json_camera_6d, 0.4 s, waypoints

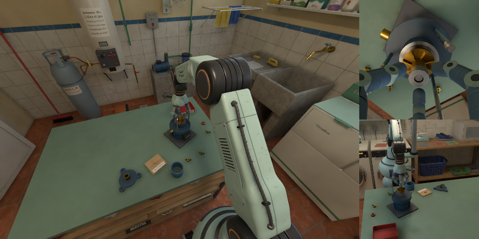R 2 -34 806, 1 70 71, 73 -49 48, 37, tips 0 -26 146, 23 13 147, -23 13 146. Base. Camera 1573, 0 -70 -71
{"arm": {"position": [0.002, -0.034, 0.806], "rotation": [-0.688, -0.512, 0.515, 0.726, -0.491, 0.481], "gripper": 0.037, "thumb": [0.000, -0.026, 0.146], "index": [0.023, 0.013, 0.147], "middle": [-0.023, 0.013, 0.146]}, "base": [0.000, 0.000, 0.000]}

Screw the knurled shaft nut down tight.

{"arm": {"position": [0.002, -0.035, 0.805], "rotation": [-0.990, 0.107, -0.096, -0.144, -0.702, 0.698], "gripper": 0.038, "thumb": [0.000, -0.027, 0.146], "index": [0.023, 0.013, 0.147], "middle": [-0.023, 0.013, 0.146]}, "base": [0.000, 0.000, 0.000]}
